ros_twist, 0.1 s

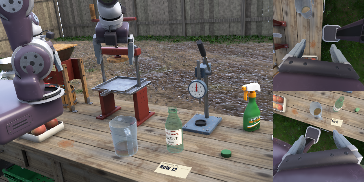R 292 -290 469, 26 25 -93, 46 -88 -11, 94. L 345 110 386, -1 -33 -94, -99 14 -4, 84. Camera -445 -890 678, 77 55 -32, 55 -83 -11

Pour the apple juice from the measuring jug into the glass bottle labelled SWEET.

right_twist: {linear: {x: 0.005, y: 0.002, z: -0.004}, angular: {x: 0.00, y: 0.00, z: 0.00}}
right_gripper: {position: 0.094}
left_twist: {linear: {x: 0.014, y: -0.078, z: -0.078}, angular: {x: 0.34, y: -0.24, z: -0.50}}
left_gripper: {position: 0.079}
